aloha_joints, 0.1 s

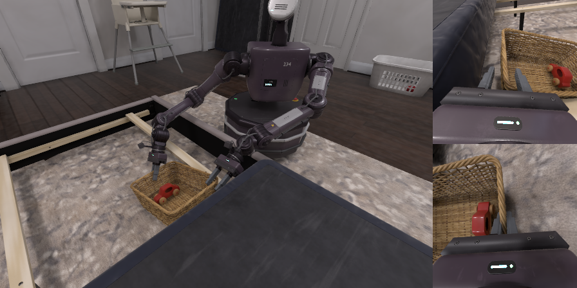R joints -15 43 30 80 -47 -23 -94, 472 -599 96, 64 -12 -76, -62 -67 -42, 8. L joints 69 -16 -96 46 -9 -22 -106, 633 -308 222, 65 -61 -45, -73 -66 -17, 45. Torso joints 18. Camera 1211 -286 829, -81 -2 -58, -2 100 1
[1.207, -0.281, -1.679, 0.795, -0.159, -0.388, -1.850, 0.41, -0.263, 0.752, 0.522, 1.404, -0.815, -0.409, -1.636, 0.07, 0.018]

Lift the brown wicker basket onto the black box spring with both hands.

[1.204, -0.278, -1.686, 0.801, -0.147, -0.392, -1.853, 0.05, -0.262, 0.746, 0.530, 1.390, -0.819, -0.374, -1.644, 0.00, 0.018]
